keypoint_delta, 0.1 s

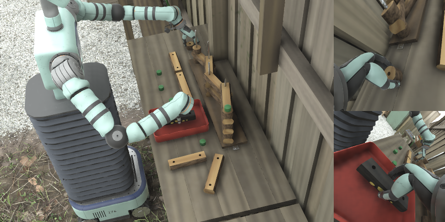R -98 1331 1251, 0 100 0, -20 0 98, 38, tips 14 11 105, 20 62 105, 5 62 105. L -22 1353 1785, 0 100 0, -92 0 40, 33, tips 13 -12 104, 20 -58 105, 5 -58 105. Base. Camera 1372, -8 72 69, 99 11 0

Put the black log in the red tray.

R500515500497500515503500486t501521496i499488498m499490497 L500500500514500494486500506t501477495i498511497m500511496 B500500500
